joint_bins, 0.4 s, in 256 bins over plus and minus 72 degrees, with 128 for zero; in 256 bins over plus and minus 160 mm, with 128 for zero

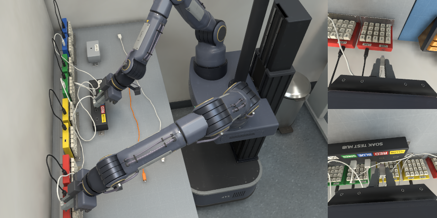R joints -37 48 -3 92 -78 36 93, 590 48 96, 71 0 -71, 0 100 0, 16. L joints 31 41 15 56 -11 37 -26, 704 475 155, 70 -1 -71, 1 100 0, 12. Torso joints 442. Base. Camera 493 912 1123, -12 -60 -79, -98 19 0

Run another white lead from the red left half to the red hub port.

128 131 126 129 124 125 134 0 131 129 132 131 125 123 129 0 127 128 128 128
